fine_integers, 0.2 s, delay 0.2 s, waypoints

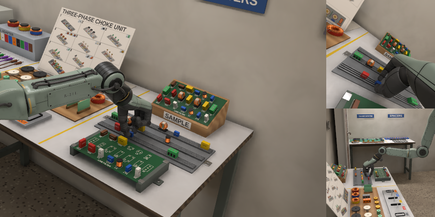R 621 166 33, 4 1 -100, 91 41 4, 4, tips 20 39 149, 21 72 150, 8 52 90, -13 49 79. Base. Camera 213 -753 628, 44 78 -45, 89 -43 12
62128,16647,3286,16960,26154,492,362,1966,3940,14870,2111,7217,15040,757,5205,8968,-1337,4861,7937,0,0,0

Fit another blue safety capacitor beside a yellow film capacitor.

62101,16653,3154,16954,26146,510,0,1970,4476,14873,2251,6450,15052,748,5209,8983,-1335,4861,7947,-8,0,-5
